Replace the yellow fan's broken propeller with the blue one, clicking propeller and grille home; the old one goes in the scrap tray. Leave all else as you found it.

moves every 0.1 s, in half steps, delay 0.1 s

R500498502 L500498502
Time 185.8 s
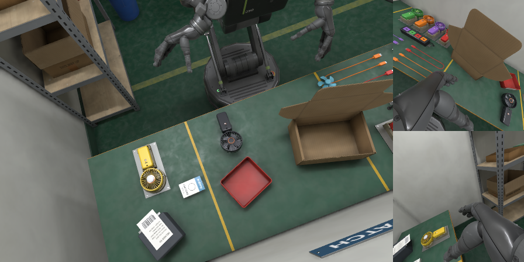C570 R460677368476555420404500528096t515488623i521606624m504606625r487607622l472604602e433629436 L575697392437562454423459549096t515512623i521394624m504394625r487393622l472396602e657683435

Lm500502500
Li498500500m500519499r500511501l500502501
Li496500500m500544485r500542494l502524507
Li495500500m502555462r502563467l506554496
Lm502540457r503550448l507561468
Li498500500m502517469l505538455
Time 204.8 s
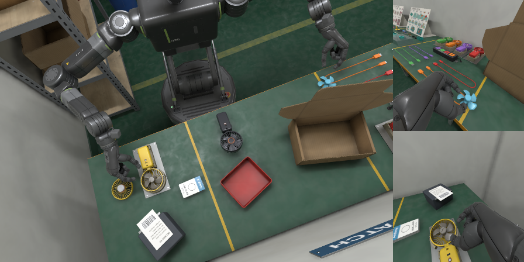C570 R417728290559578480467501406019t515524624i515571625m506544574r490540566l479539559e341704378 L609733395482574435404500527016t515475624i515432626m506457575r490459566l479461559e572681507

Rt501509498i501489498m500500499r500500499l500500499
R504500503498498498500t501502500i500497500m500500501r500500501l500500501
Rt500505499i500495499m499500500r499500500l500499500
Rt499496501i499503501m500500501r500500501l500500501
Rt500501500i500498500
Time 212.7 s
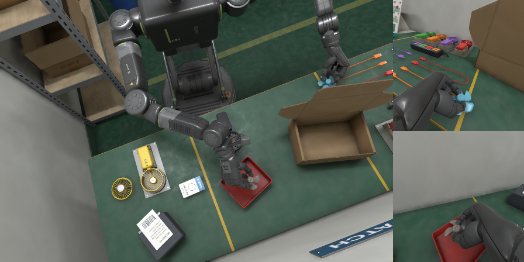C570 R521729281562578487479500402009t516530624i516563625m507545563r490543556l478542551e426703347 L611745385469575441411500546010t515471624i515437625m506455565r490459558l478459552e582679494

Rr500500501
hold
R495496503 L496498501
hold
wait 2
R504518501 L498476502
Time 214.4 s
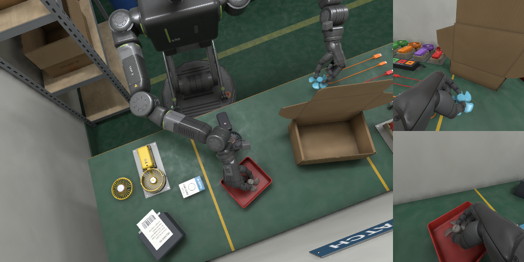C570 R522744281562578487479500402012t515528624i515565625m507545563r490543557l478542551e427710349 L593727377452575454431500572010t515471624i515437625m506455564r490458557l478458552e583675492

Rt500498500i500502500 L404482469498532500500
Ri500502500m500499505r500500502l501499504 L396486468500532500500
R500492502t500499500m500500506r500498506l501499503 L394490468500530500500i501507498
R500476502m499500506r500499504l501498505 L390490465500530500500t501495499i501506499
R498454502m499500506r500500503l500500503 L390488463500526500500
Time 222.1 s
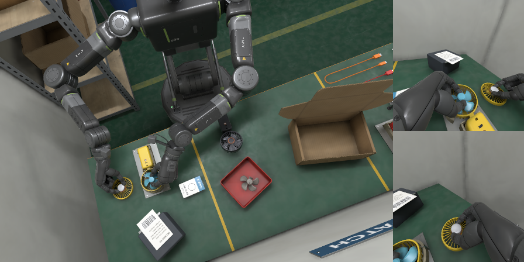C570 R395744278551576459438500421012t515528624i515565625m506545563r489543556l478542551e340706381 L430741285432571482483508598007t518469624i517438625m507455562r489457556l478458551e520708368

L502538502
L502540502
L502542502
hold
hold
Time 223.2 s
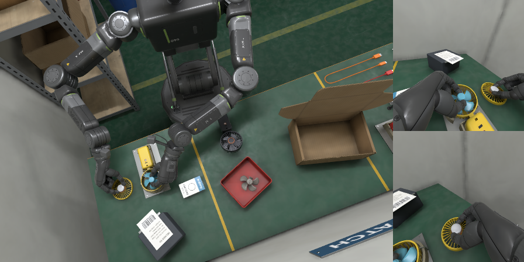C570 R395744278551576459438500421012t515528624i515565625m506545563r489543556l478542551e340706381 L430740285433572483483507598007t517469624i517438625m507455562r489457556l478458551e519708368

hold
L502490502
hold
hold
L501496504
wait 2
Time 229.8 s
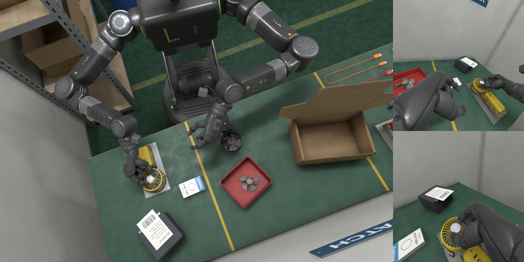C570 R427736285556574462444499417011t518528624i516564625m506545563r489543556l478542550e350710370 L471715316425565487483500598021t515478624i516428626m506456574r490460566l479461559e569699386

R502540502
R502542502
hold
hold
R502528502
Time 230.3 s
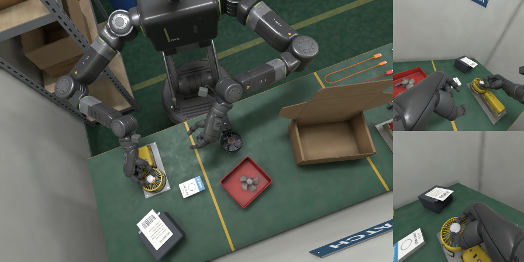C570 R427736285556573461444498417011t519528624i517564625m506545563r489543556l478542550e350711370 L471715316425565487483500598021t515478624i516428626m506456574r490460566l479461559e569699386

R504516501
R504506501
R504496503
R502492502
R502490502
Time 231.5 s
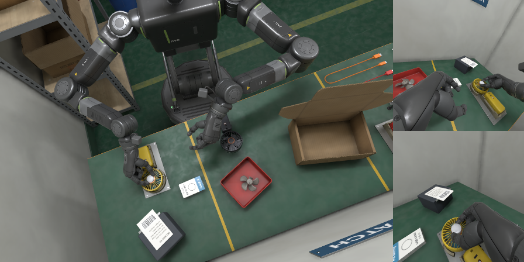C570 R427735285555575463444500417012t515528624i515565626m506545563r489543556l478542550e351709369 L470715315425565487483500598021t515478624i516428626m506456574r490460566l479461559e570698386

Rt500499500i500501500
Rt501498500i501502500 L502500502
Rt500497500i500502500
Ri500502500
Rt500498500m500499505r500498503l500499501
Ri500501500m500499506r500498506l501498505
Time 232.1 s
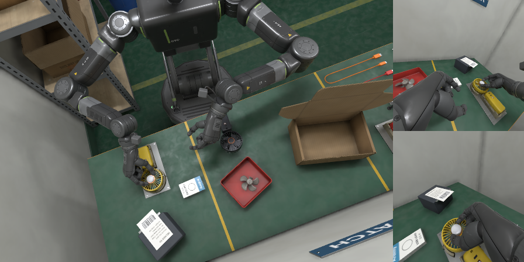C570 R427734285555575463444500417018t515524624i515569626m506545563r489542556l478542551e351709369 L470715315425565487483500598021t515478624i516428626m506456574r490460566l479461559e570699386

Rm500500506r500499505l501498504
R502488502t500496500i500504500m500500502l501498506
R502468502i500504500m500500502r500500502
R493446505498500498500t500496500i500504500m500500502l501500504
R476432509496498497500t500496500i500504500m500500505r500500502
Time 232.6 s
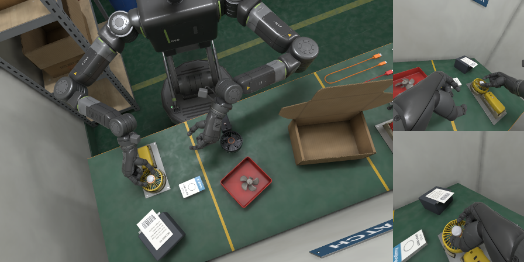C570 R427731285555575463444500417023t515521624i515573626m506544570r490541562l478539558e351709369 L470715315425565487483500598021t515478624i516428626m506456574r490460566l479461559e570699386

R454430511495500495500t500496500r500500502
R439438513493500491500t500496500i500503500r500500502l500500501
R433448514493500491500t500497500i500503500r500500502
R441458515495498491500
R456466511495498493500
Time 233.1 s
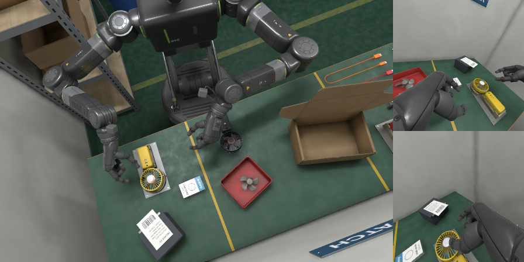C570 R414716287559570460444500417031t515515624i515578626m506544574r490541565l479539560e342702376 L470715315425565487483500598021t515478624i516428626m506456574r490460566l479461559e570699386

R471478508497500495500
R483486506
hold
R500496502
hold
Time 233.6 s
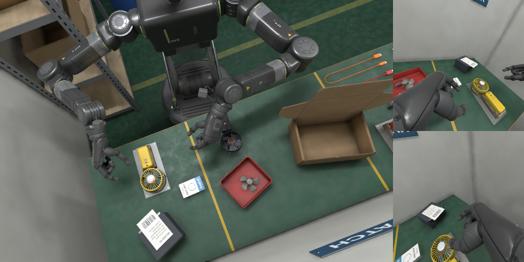C570 R409712289562567459444500417031t515515624i515579626m506544574r490541566l479539560e338700382 L470715315425565487483500598021t515478624i516428626m506456574r490460566l479461559e570699386

hold
hold
hold
hold
hold
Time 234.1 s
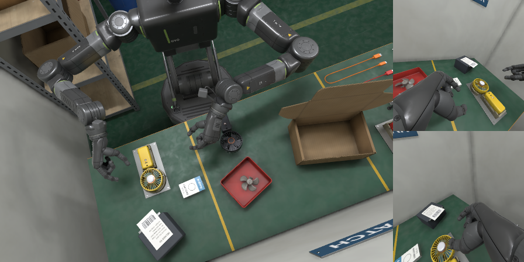C570 R409712289561567459444500417031t515515624i515579626m506544574r490541566l479539560e338700382 L470715315425565487483500598021t515478624i516428626m506456574r490460566l479461559e570699386

hold
hold
hold
hold
hold
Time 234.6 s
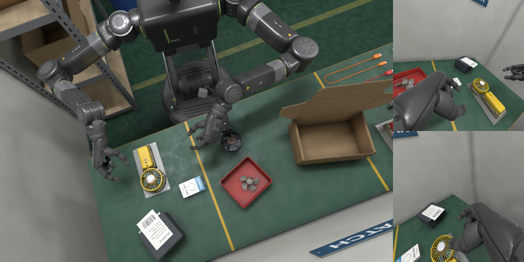C570 R409712289561567459444500417031t515515624i515579626m506544574r490541566l479539560e338700382 L470715315425565487483500598021t515478624i516428626m506456574r490460566l479461559e570699386

done
